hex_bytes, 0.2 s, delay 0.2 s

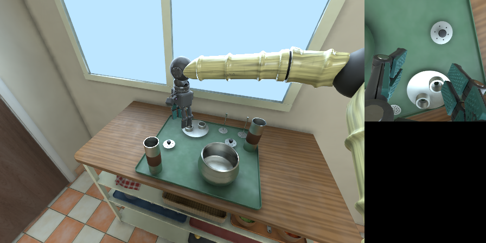R -3 435 566, 0 100 0, -56 0 83, 66. Base. Camera 602, 0 62 78, 100 0 0

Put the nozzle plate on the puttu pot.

6158F99418027E792969B800800800
